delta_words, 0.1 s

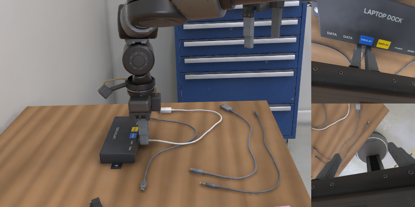R 249 250 956, 0 100 0, 71 0 70, 110. L -56 457 854, -1 100 0, 8 0 100, 10. Camera 479, -2 39 92, 100 6 0

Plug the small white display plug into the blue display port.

R right 1 tipaway 0 L right 2 tipaway 0 close 10
